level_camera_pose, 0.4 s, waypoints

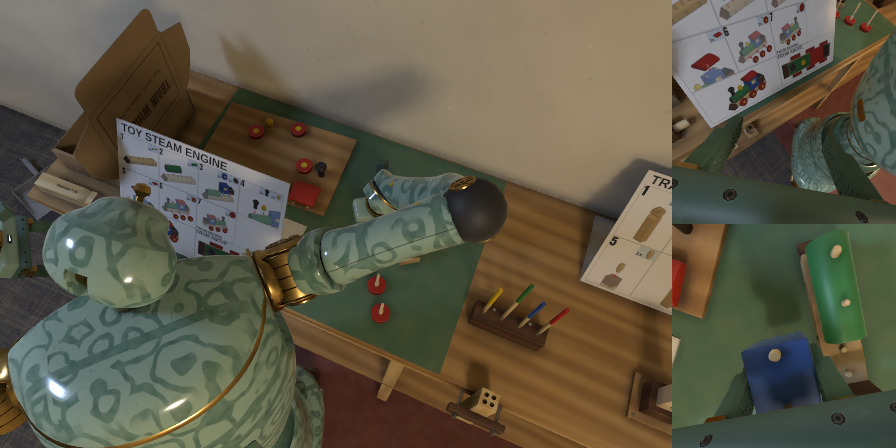R 77 1055 559, -6 97 23, 98 2 18, 50. L -544 913 418, 67 70 24, 34 0 -94, 84. Base. Camera 1131, -1 89 46, 100 1 0
R519764390494597523598502518050 L364728354567570524534500406084 B500500500

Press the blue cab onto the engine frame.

R524765385494597524598501520040 L364728355
